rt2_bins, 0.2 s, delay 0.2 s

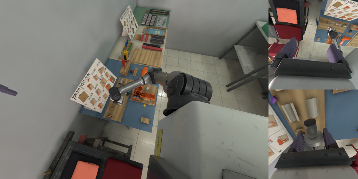R 378 -283 966, 0 0 -100, -100 -2 0, 57. L 505 -21 1521, 0 0 -100, 0 -100 0, 94. Base. Head -75 63. Camera 176 -61 1716, 12 -44 -89, -97 -26 0

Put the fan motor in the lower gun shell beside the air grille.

0 102 103 133 128 128 128 109 128 128 128 128 128 128 0 128 128 128 128 128
